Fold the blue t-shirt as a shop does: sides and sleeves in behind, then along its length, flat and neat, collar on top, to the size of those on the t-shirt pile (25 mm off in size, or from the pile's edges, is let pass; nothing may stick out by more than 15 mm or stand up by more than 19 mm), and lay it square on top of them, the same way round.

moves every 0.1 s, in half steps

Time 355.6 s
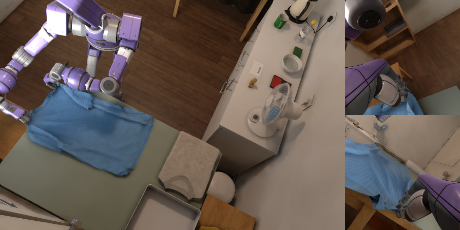C565 R362898404534593484584463460000t514540624i521552626m504553626r487554623e349863486 L391898465520598495594479473000t516459624i523447626m504446625r487446622e475844439

R498496501t502474500i500525500m500524499r500521500 L495496503t499527500i498477499m501476500r500482500
R496496501t500476500i500518498m500517499r501509498 L494496500i499481499m500486499r502492498
R495498503499500502500t500490500i500508499m500507500r501504498 L494496500t500508499i499492499m500492499r502494499
R495498503t500498500i500503500m500502500 L496496501t500501500m500498500r501495499
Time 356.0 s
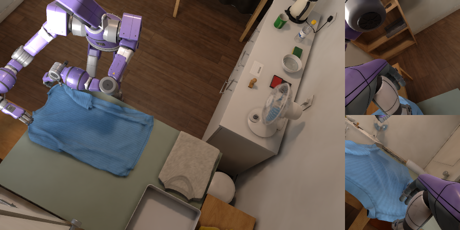C565 R361897405533593484584463459045t515515624i521576625m504576625r487574622e349862486 L390897465520598494594479473045t515484624i521423625m504424625r487427622e474844439

R497498503501500502500t500501500 L496496501
R496496501 L496496501
R496496501i500499500 L495496503i500501500
R495498503 L495496503
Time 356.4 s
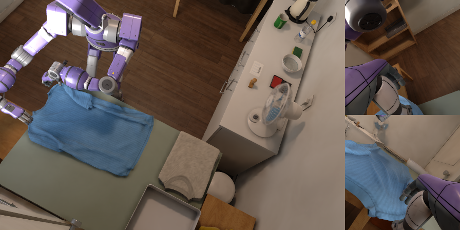C565 R360896405532594485584465459045t515516624i521577626m504577625r487577622e348862486 L389896465520598494594479473045t515483624i521423625m504423625r488423621e473844440

R495498503499500502500 L494496500
R495498503501500502500 L494496500
R496494501 L495492503
R498476501503502505500 L498476501501496502500
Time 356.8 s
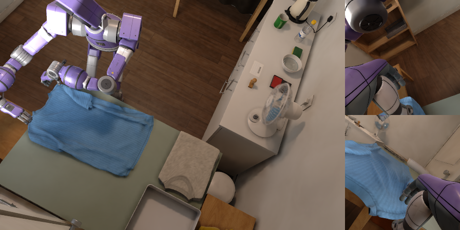C565 R359896406531594485585466459045t515517624i521577626m504577625r487577622e348861487 L388895466520598494594479473045t515483624i521423625m504423625r488423621e472843440

R499458502504502509500 L499460502502490507500
R499446502505504512500 L499452502502488509500
R500448500506506510500r500501500 L502452501502486509500i500499500r500499500
R511452497506514508500 L520454495500480508500
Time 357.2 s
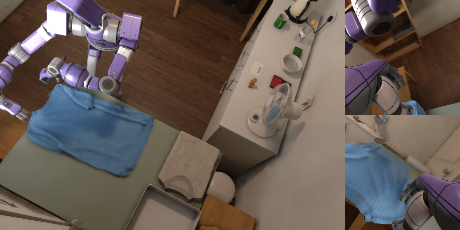C565 R358886406524596488585473455045t515517624i521577626m504577625r487577622e345858488 L387886466515599497597485481045t515483624i521423625m504423625r488423621e474841438

R525458492505520505500i500501500m500501500 L543458493500474506500t500501500m500499500e547480479
R534460490505524503500 L554458491500470506500e555460473
R534458490505526503500t500499500e488492513 L556460492499470504500e552456476
R533460492505526503500 L556462492499470504500e550470482
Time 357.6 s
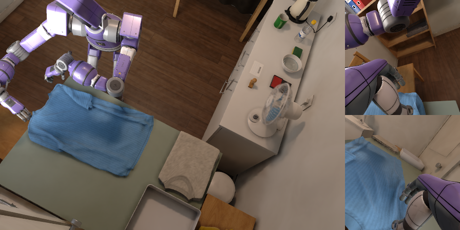C565 R364877404518598488578479441046t515516624i521577626m504578625r487578622e343857490 L397877465510599499599490501046t515484624i521423625m504422625r488422621e484834433

R533458492503526505500i500501500m500501500r500501500 L556458492499470504500i500499500m500499500r500499500
R533460492503526505500 L556458492499470504500
R532458490505526505500t500499500 L556458492499468504500t500501500
R532458490505526503500 L556460492499468504500
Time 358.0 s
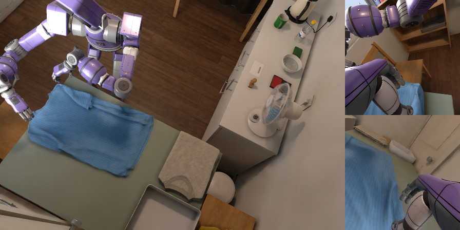C565 R370869402512599489566484427047t515516624i521578626m504578625r487579622e341855490 L409868463507600500597494523047t515484624i521422625m504422625r488421621e494830431

R534458490505526503500r500501500 L556460492499470504500i500499500r500499500
R534460490505526503500 L554460491499470504500t500501500
R534460490505526503500t500499500i500501500m500501500 L554460491499470504500m500499500
R532458490505526505500 L556460492498470506500
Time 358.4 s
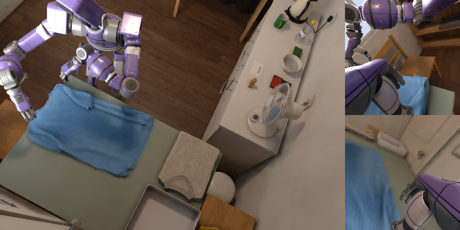C565 R377860400507599491551488415048t515515624i521578626m504579625r487579622e342852485 L420860461503600501590497544049t515485624i521421625m504421625r488421621e503827430

R531460492505524505500 L553462493499472504500
R520476495503516503500 L532476496499482502500
R507492498
hold
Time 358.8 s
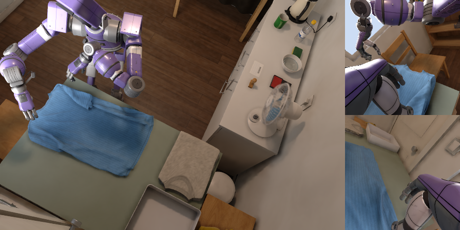C565 R381855399503600492541492409050t515514624i521579626m504579625r487579622e344850480 L427855460500600500583500556049t515485624i521421625m504421625r488421621e508824430

hold
hold
B500502499
B499506496
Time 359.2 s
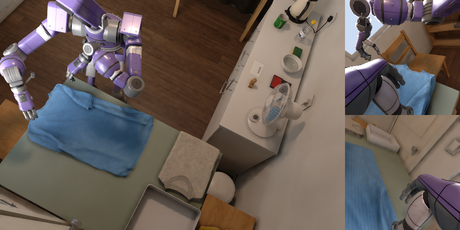C565 R381855399503600492541492409050t515514624i521579626m504579625r487579622e344850480 L427855460500600500583500556049t515485624i521421625m504421625r488421621e508824430

B499510494
B498514491
B497518489
B497522486
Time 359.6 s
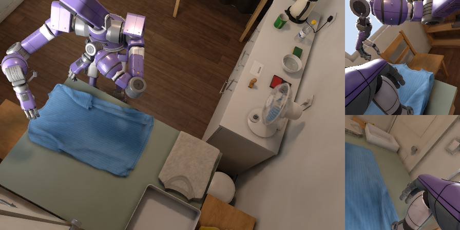C565 R383855401503600492538492408050t515514624i521579626m504579625r487579622e349850483 L431855461500600500584500554049t515485624i521421625m504421625r488421621e511824429

B497525485
B497528483
B496532480
B496534478
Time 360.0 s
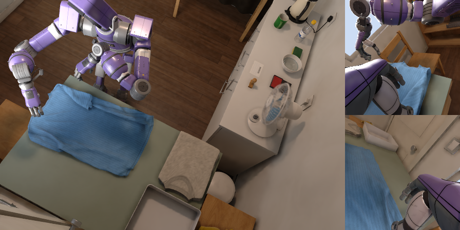C565 R389855405503600492534492406050t515514624i521579626m504579625r487579622e358850489 L439855462500600500587500550049t515485624i521421625m504421625r488421621e517824426

B496536478
B495537477
B495538476
B495539475
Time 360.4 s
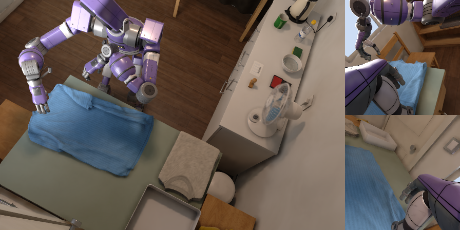C565 R396855410502600492527492404050t515514624i521579626m504579625r487579622e371850495 L450855464500600500590500544049t515485624i521421625m504421625r488421621e526824422

B496540476
B496541475
B495540475
B495537477
